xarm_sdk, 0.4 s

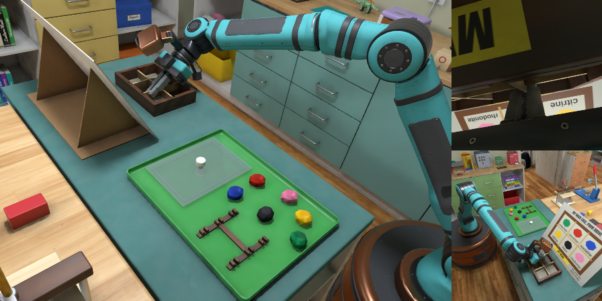R 888 -535 32, 67 41 -62, -53 85 0, 3. Base. Camera 910 406 600, -22 -74 -63, -98 18 12
arm.set_servo_cartesian([888.2, -535.3, 32.5, -179.8, 51.4, -148.1])
arm.set_gripper_position(26)
base.move(0.0, 0.0, 0.0)

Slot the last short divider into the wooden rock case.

arm.set_servo_cartesian([889.0, -535.2, 27.7, -179.8, 51.4, -148.1])
arm.set_gripper_position(3)
